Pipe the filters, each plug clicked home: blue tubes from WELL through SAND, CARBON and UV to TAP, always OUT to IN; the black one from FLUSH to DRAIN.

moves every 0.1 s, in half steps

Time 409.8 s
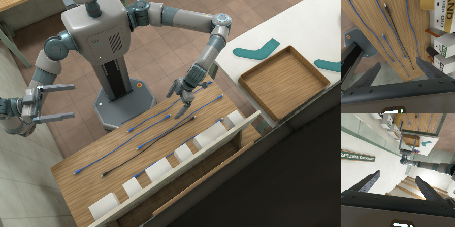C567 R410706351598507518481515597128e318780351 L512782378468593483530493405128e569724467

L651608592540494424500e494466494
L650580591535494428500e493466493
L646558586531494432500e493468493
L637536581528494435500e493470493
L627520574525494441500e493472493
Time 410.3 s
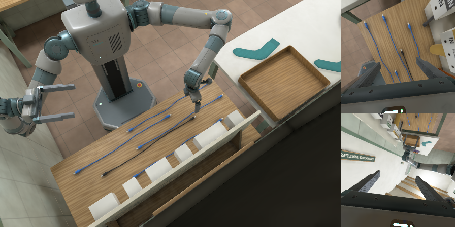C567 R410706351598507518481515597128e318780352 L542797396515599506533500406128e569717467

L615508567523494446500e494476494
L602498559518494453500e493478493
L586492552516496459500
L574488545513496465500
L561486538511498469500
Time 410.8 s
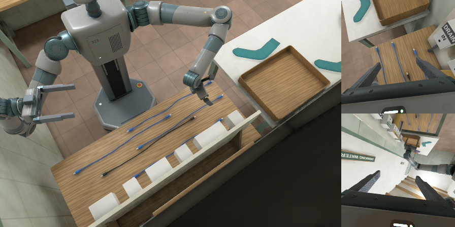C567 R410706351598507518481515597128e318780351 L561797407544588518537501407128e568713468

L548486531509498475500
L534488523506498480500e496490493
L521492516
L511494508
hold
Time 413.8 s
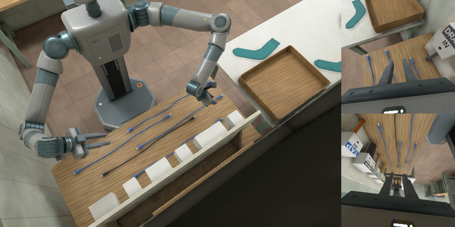C567 R433767328564569532454501589032e334774342 L574809402554582516535495406032e567720463

R533594465475488542500e544446468 L511528483496502499500
R531592466473488541500e550450470 L511528486
R531588466472488540500e558460473 L513528484496504499500
R530584467470488538500e558460476 L513528484
R530582467467488538500e564466479 L513528484
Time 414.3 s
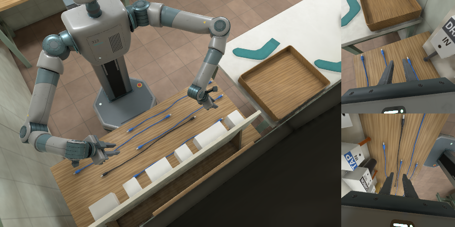C567 R440786320539590522446502584032e344764336 L576816398555582514534493406032e567723461

R528580469466490537500e568476483 L513528484499502499500
R528580469466490537500e572486487 L511526483499502499500
R527578470466488534500e572480487 L511528486497504497500
R527576470466488534500e574478489 L511526483
R525574472465488535500 L510528484
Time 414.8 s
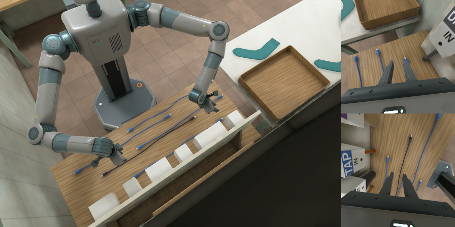C567 R446803314513599502438506578032e358759333 L579822395556582512532492406032e566727458

R525572472463488534500 L513526484499502499500
R527572473463490534500 L513528484499504499500
R527570473465490533500 L513528484
R525570475463490531500 L511526483499504499500
R524568473463488531500 L510526484
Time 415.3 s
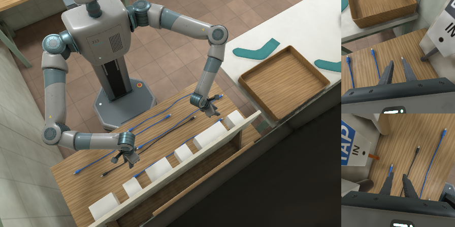C567 R452818308490597478430509571032e374760333 L582828391557581510530491405032e566731455

R523568475463488531500 L510526484497502497500
R521564476463490531500 L510526484497502497500
R520556480467492527500e576514520 L510522487
R517544483472492523500e569498516 L507518490499502499500
R513530487479494516500 L506512492
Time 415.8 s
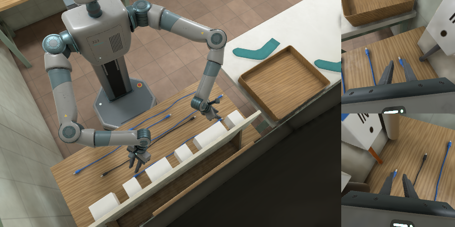C567 R456832303473585455424510564032e390763337 L584833388558581509529490405032e564734453

R506520492486496511500 L503506494
R501512496 L500502497
hold
hold
hold
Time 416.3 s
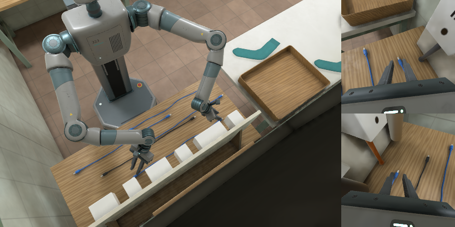C567 R458834302470581449422510562032e394763338 L585834387558581508528489405032e564735452

R499498501
hold
hold
hold
R496496501 L496496501
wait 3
R497510494 L506510497501502499500
R496524484499498499500 L513522496
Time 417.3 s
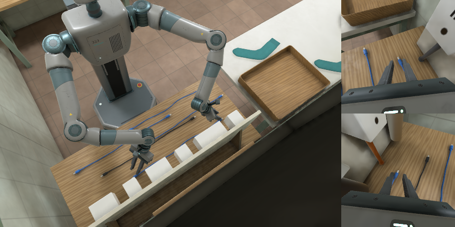C567 R457834301470581449422510562032e394763338 L585835387559581508528489405032e564735452

R494540475 L521540493
R493550470 L524550493500502500500
R494548477 L521548496
R496542487500498500500 L513542499e490524484
R497530494 L506528500e492520486
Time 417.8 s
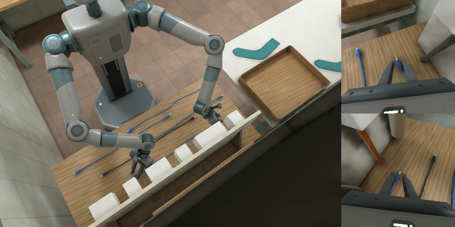C567 R457844297471580448421510561032e394767339 L590844386559581508527490404032e563741450

R499522499 L500520500e492514486
Le494512492
R499504501 L497504500
hold
hold
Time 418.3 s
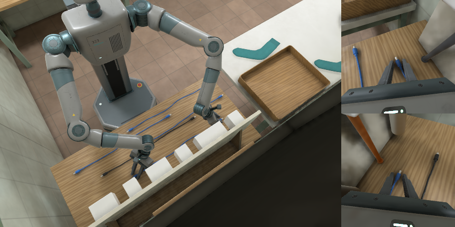C567 R457847296471580448421510561032e395768340 L590847386559581508527490404032e562743449

R497498500500500500468 L499496501500500500468
hold
hold
L499498501
L499498501
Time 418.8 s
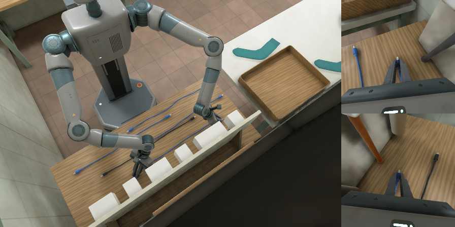C567 R457847296471581448421510561014e395768340 L590847386559581508527490404014e562743449

hold
R496498501 L499496501
R494484506 L496482504
R493468510 L493466507
R490442516 L487442513
R489428520 L483426517
R489428520 L484426516
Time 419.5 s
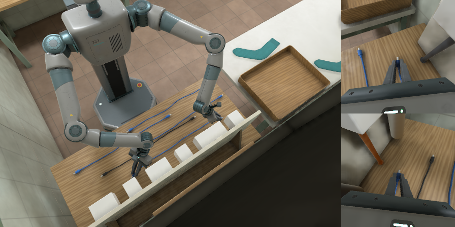C567 R456840298471580448421511561014e392765338 L588840387559581508527490404014e564738452

R492440517 L487438513
R493462513 L492460508
hold
hold
hold
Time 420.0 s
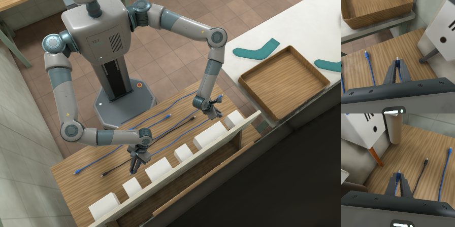C567 R455832301471580448421510561014e391761337 L587832389559581508527490404014e565733454

hold
hold
R497486503500498500500 L493486501499502499500
R499470507500496500500 L489470500500506500500
R501442513499492499500e494456489 L480442500500510500500
R501418518499488499500e493436484 L473416499500512500500
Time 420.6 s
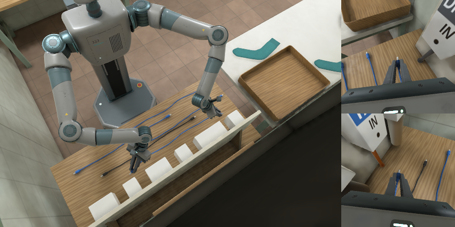C567 R455827302473580447419511558014e390758336 L585827388559581506523490403014e566731456

R504392524500482500500e490410482 L465392499500516500500
R503380528500478500500e489396483 L459380499500520500500
R504378533500474500500 L451380496501526499500
R507386538500470500500e482400490 L443386494501530499500e497458514
R508400542499464501500e480404494 L434398493501534499500e497438523
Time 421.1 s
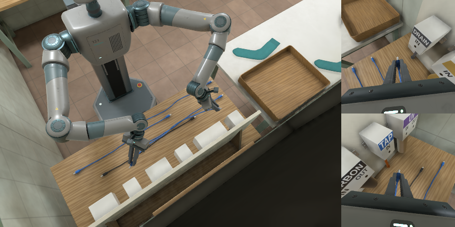C567 R457804308483580442410512543014e386738332 L576804387559580496507490401014e567718462

R513410547499458501500e477412497 L428408490501540499500
R516420550499454501500e473430499 L424418489501544499500
R517428548499452501500e470450499 L421428486503546500500
R520444545499452501500 L421442480503548500500
R525458542499450501500 L424458474501548501500
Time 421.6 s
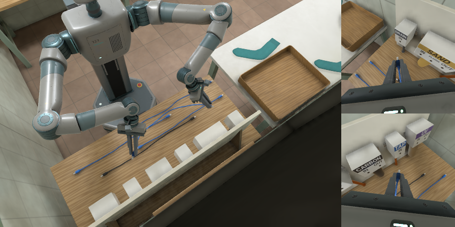C567 R461789317502579439401511511014e380724332 L561789384556580478475491404014e566707467

R531478537499450501500 L426478469500548500500
R533492533499450501500 L426492463500548500500
R537504531500450500500 L428504459501548499500
R538510527499450499500e475524494 L429510455501548499500e494502480
R542516520499452499500e477530494 L435516449500548500500e492508475
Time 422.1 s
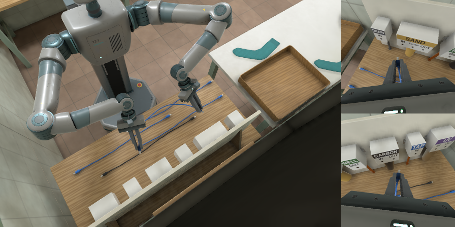C567 R468788323523578442403510476014e375723331 L547788376546580462445492417014e565706465

R547520510497454500500 L442520442500546500500e493510473
R555528496497456500500 L455528429500542500500
R562534480497460500500 L466536418500538500500
R564540470500464500500 L477540412500534500500
R561538468500468500500 L485538417500530500500
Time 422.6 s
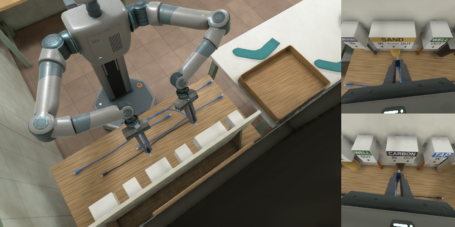C567 R480795321538578450414509449014e374728330 L539795360534580451424493436014e563709458

R548530472499476499500 L490530434500524500500
R533520482499484499500 L494520455500516500500
R517510492 L496508476
R507502499 L496502490
R501500501500498500500 L497498497499502501500
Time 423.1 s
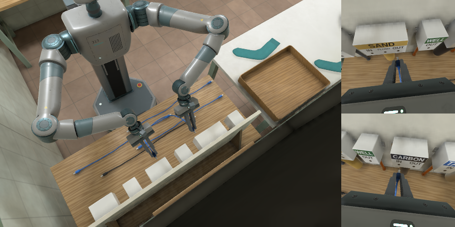C567 R486799318543578454419509442014e375732330 L538799352529581448418493443014e562712453

R500498500
hold
hold
hold
hold
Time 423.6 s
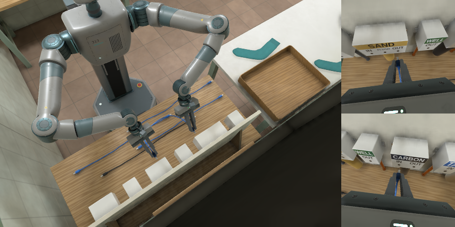C567 R486799317543578454420509441014e375732330 L538799352528581448418492443014e562713454

hold
R504496499 L501498490
R510494496 L503498477
R514494489 L506498472
R514496483 L510498473
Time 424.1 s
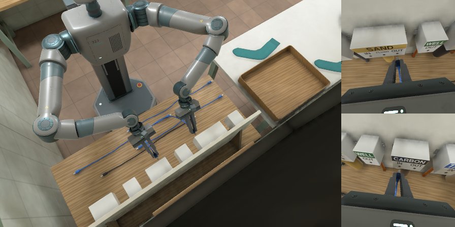C567 R488798316543578454420509441014e377731331 L539799349528581448418492443014e561713452

R514496480 L511498477
R513496482 L513496479499502499500e493498487
R513498482499500499500 L511496480
R510498482 L513496482
R507498487 L508496483
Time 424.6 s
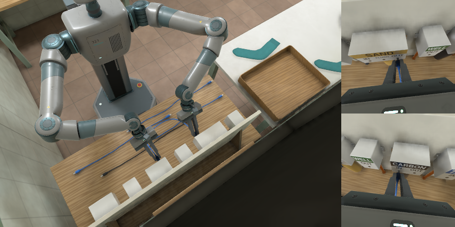C567 R490798313543578454420509441014e379732331 L542799345528581448418493444014e560712450

L510498484
R506496492 L506498489
L501498496499500499510
L499498499499500499508
hold
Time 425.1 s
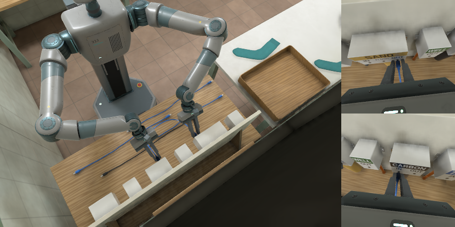C567 R491798312542578454420509441014e379732331 L542799344528581448418493444022e560713449

hold
L497498506
L490502516
L483506525
L476510535
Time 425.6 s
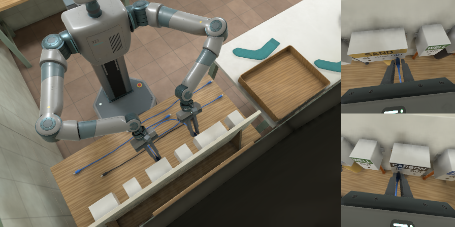C567 R491798312543578454420509441014e379732331 L541800346528580448418493444022e560713450

L475512537
L482508527
hold
L494500506
hold
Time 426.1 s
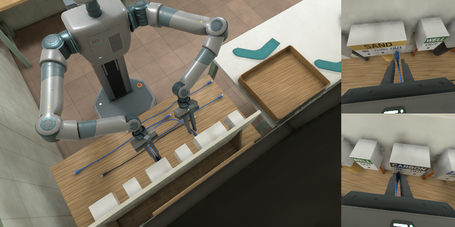C567 R491798312542578454420509441014e379732331 L538801350528580448418493444022e561714451

L499498501500500500478
hold
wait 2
R501496496 L500498500
R506496489 L504498493
R511496483 L508498486
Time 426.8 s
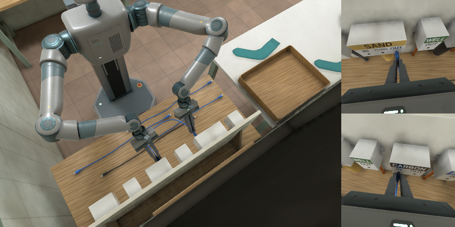C567 R491798312542578454420509441014e379732331 L538801350528581448418493444008e561714451

R516496476 L514498477
R518496470 L520498469
R521498467 L525500460
R523498463 L530500456
R523498463 L530500456
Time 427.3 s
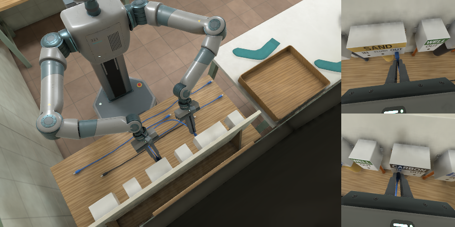C567 R492798311541580456419509441014e381732332 L539801349527582450418493444008e560714449

R523498466
hold
hold
hold
R513498482 L516500476
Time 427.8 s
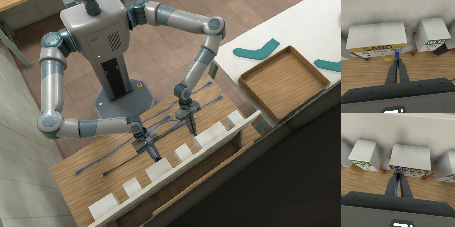C567 R492798310541580456419509441014e382732332 L539801349527583451418493444008e560714449

R504498493 L508500489e503500506
R499498501 L501500499e506498511
R496498507 L496500507
R494498508 L496500507
hold
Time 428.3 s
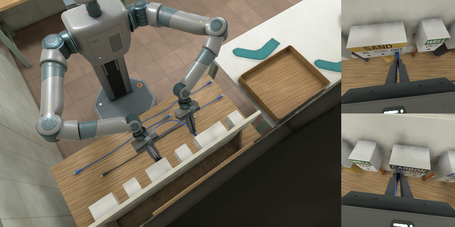C567 R492798310543578454419509441014e380732331 L539801349528581448418493444008e561713450

hold
hold
R494496506500500500518 L494500506500498500524
hold
L494498506500500500500
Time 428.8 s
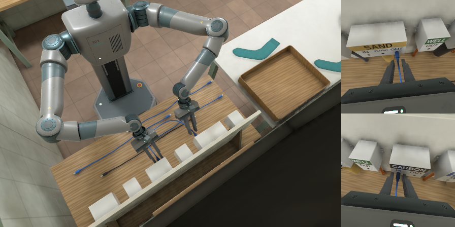C567 R492798311543577453420509441032e379732331 L538802349529580448418493444032e561714451

L497496503
L499496501
R497492506 L497492506
R489484511 L493482513500498500500
R476470518501504501500 L489468523500496500500
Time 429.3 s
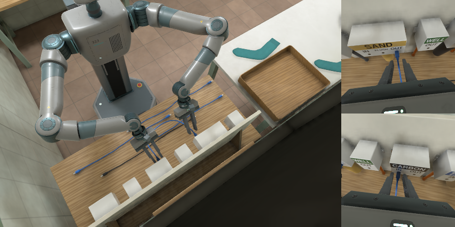C567 R491797312543577453420509441032e378731331 L538801350528580448418492444032e561713452

R463462520501510501500 L487458533501490501500
R449462514501520501500 L489458537501482504500
R439470507501530501500 L493464538504474507500
R432486500503538500500 L497476537504468510500
R429502494504542501500 L501486535504462510500
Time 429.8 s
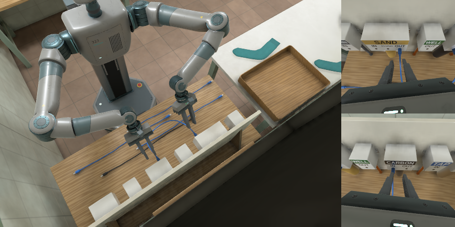C567 R481791314535578449412510454032e375727331 L536793357532582453426491433032e561709454

R428520490503544503500 L503492534504460510500
R426532489503546503500 L503496534507460510500e489488483
R426542489503548503500 L503500534507460510500
R426546489503548503500 L503504534506458511500
R426550489503546503500 L503508534506458511500
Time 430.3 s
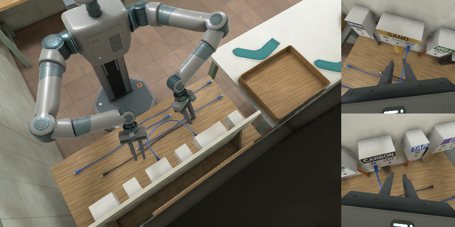C567 R467798311516580442402509485032e374731330 L537793364538586466449489415032e560707451

R426552489503546503500 L504510533506458511500
R426552489503546503500 L504512533504460510500
R426552489503546503500e500528500 L503516534504460510500
R426550489503546503500 L503524534504460510500
R426550489503548503500 L504534535506458511500
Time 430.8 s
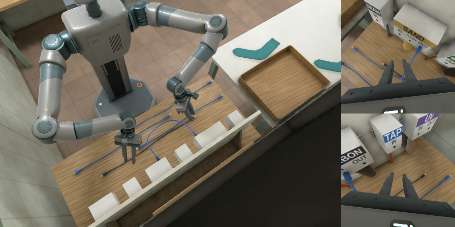C567 R452809309496581442402507517032e373737330 L538796370538590480476489404032e559708449

R426550489504548504500 L506548534507458510500
R426550489504546504500 L506560534507458510500
R426552489503546503500 L504568533506458511500e500540483
R426550489503546503500 L503574534504460510500
R426550491503546503500 L503574534504460510500
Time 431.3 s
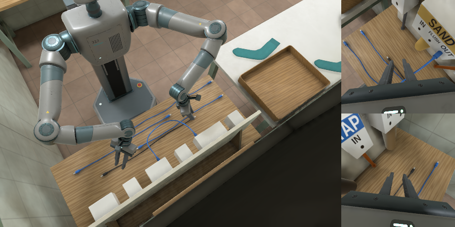C567 R437820306476583449413504549032e371744330 L539808377535593495507492401032e559715447

R428550490503546503500 L504578535504460510500
R428550490503546503500 L506580534506458511500
R426550489503546503500 L506586534506460511500
R431546490503544503500 L503588531504462510500
R438542491501538501500 L503584528503466508500
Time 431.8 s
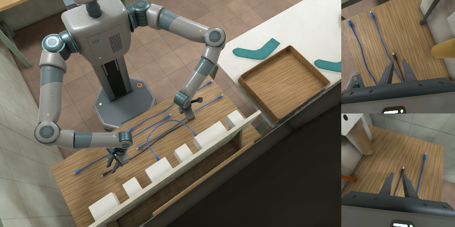C567 R423830303459583462433501574032e368751331 L540826383528596508535497406032e561727446

R452532494501530501500 L503568523503474506500e499544493
R467522496501520501500 L503550517501482504500
R482510499500512500500 L499528510
L497514506
L500504503500498500500
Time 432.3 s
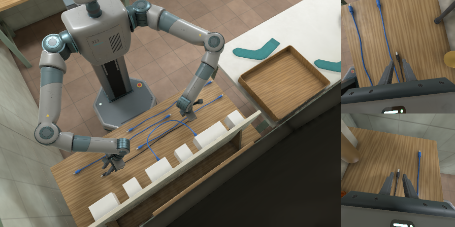C567 R416835302454583469445500583032e366754332 L541836386523597512547500412032e561733446

R499498501500500500500
L499498501
hold
R497504500 L500504503500500500497
R492516497 L507516504
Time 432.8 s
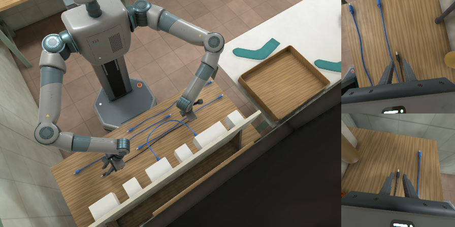C567 R416836302454583469445500583032e366754332 L541837386523596512547500412029e561733446

R486532494 L513532507
R480546492 L518546510
R483550492 L517550511
R487546496500498500500 L511546508
R493536499 L506534506
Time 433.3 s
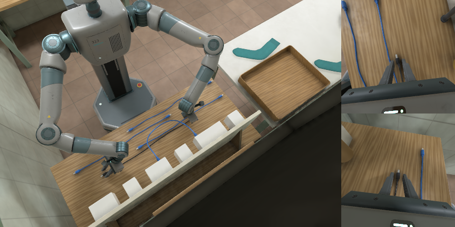C567 R413845300453583469444500583032e365758332 L544846388523596513547500412029e561738446

R497526500 L500526503
R499516501 L499516501
R499508501 L499508501
hold
hold
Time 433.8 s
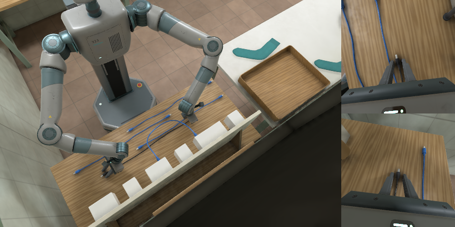C567 R413848300454583469444500583032e366760333 L544848388523596513547500412029e561740446

hold
hold
R500498503500500500468 L499504501499500501471
hold
hold
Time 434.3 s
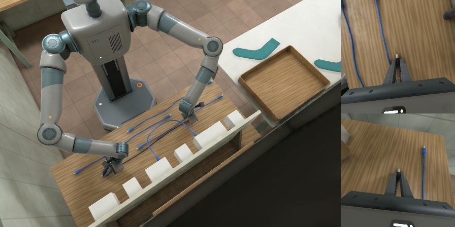C567 R413848300454583469444500583014e366760333 L544848388523597513547501412015e561740446

L500502503499500499500
hold
R500498500
R500490500 L500494503
R501476501 L499480501
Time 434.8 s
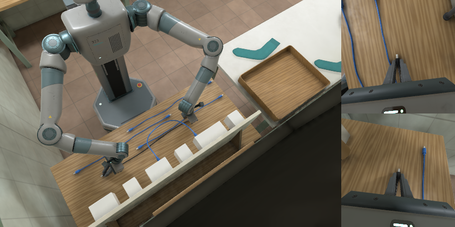C567 R413847300454583469444500583014e366760333 L544848388523597512547500412015e561740446

R503454503 L499456501
R501434504 L496428501
R500426506e497476494 L494420500e504452504
R500432506e499466493 L494426500
R500450503e501478496 L497446500
